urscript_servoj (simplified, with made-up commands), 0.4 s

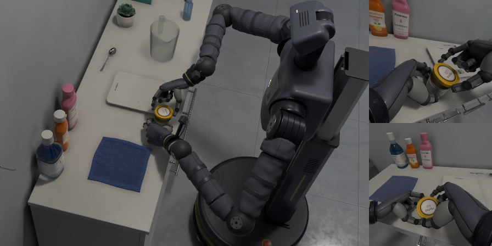R joints 68 29 -86 120 26 -64 116, 479 75 78, 3 64 -77, 100 -6 -1, 43, tips 16 8 124, 15 87 125, 7 45 62, -10 42 56, -22 42 51. L joints 12 47 -31 118 55 -37 56, 484 102 23, 0 -80 -60, -100 1 -1, 49, tips 15 -12 124, 23 -78 125, 6 -74 125, -10 -43 56, -22 -42 51. Torso joints 618. Camera 344 1295 1632, 3 -61 -79, -97 -20 12
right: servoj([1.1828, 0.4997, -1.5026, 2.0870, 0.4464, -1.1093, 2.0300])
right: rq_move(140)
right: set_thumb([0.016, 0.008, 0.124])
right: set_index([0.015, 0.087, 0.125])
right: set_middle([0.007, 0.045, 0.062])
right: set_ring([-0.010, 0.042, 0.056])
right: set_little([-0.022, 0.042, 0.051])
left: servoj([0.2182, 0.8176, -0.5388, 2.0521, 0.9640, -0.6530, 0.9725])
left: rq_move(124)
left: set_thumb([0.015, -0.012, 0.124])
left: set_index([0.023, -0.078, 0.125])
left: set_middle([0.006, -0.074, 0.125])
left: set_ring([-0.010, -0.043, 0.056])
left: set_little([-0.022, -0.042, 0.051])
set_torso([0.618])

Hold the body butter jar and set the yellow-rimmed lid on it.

right: servoj([1.1169, 0.5218, -1.5018, 2.0753, 0.3718, -1.0384, 2.0549])
right: rq_move(180)
right: set_thumb([0.019, 0.030, 0.122])
right: set_index([0.016, 0.065, 0.124])
right: set_ring([-0.010, 0.043, 0.056])
right: set_little([-0.022, 0.042, 0.050])
left: servoj([0.2181, 0.8176, -0.5391, 2.0511, 0.9652, -0.6524, 0.9719])
left: rq_move(164)
left: set_thumb([0.016, -0.032, 0.121])
left: set_index([0.022, -0.066, 0.123])
left: set_middle([0.006, -0.064, 0.123])
left: set_little([-0.021, -0.041, 0.051])
